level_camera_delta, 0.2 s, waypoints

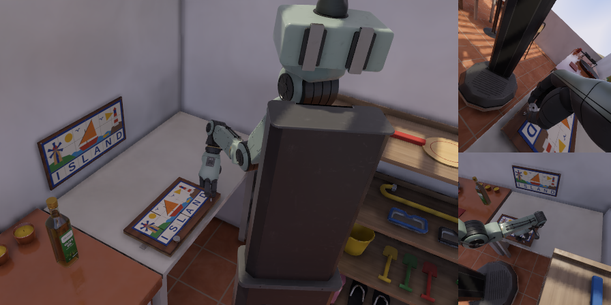R 11 1061 1170, 0 100 0, -17 0 -98, 17, tips 18 37 149, 31 72 150, 7 74 149, -14 52 67. Base. Camera 1145, 5 59 81, 100 -8 0

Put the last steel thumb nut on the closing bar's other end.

R500502500500500500485t501510498i499495498m500496498r500499500 B500500500
